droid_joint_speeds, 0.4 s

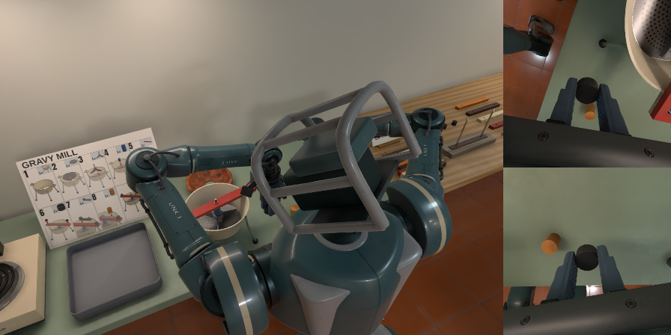R joints 104 49 -105 112 -84 82 -131, 425 -196 119, 1 0 -100, 22 -98 0, 26. L joints 113 17 -101 114 -72 78 14, 337 3 166, 1 -1 -100, 98 20 1, 26. Torso joints 400. Base. Camera -297 296 925, 71 -28 -65, -39 -92 -4

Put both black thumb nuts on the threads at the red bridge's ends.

[0.16, -0.53, 0.27, -0.29, 0.30, 0.25, -0.39, 0.82, 0.35, 0.62, 0.00, 0.09, 0.32, 0.25, 0.76, 0.82, 0.001, 0.000, 0.000, 0.000]
